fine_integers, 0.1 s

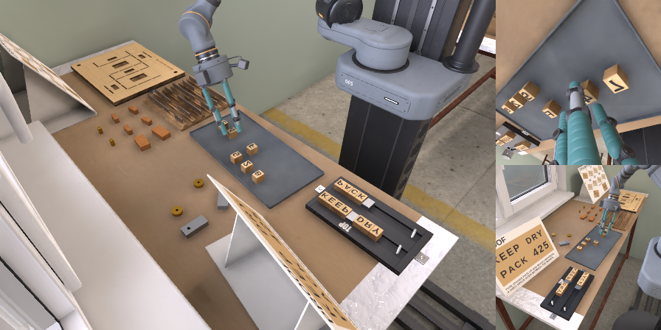R 429 -212 843, 3 47 -88, -7 -88 -47, 42. Base. Camera 948 442 1474, -48 -55 -69, -74 68 -3
42944,-21187,84265,-26464,1060,-183,4182,0,0,0

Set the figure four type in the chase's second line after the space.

43078,-21230,83365,-26470,1070,-210,4183,-1,12,0
